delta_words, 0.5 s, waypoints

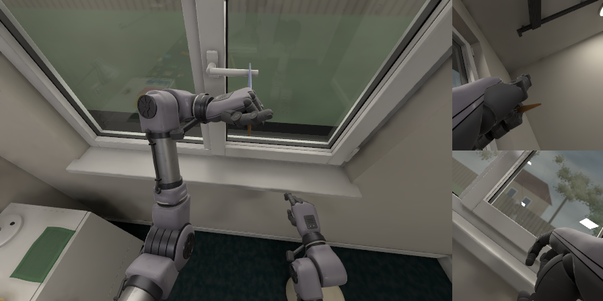R 237 616 249, -8 71 70, -8 -70 71, 22, tips 15 21 108, 23 72 110, 5 43 74, -11 40 66, -27 38 59. L 87 235 240, 79 50 -36, -51 86 7, 0, tips 54 -100 77, 22 -44 57, 5 -44 53, -12 -42 46, -28 -43 49. Base. Head -6 50. Camera 918, 0 77 64, 100 0 0

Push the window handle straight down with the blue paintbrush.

R right 1 down 1 near 1 tipaway 0 open 1t500500500i500499500m500500499r500500500l500500500 L left 4 down 43 away 8 tipnear 10 ccw 1 tipleft 1t500500500i500496498m500498500r500499500l500500499 B500500500 E501500
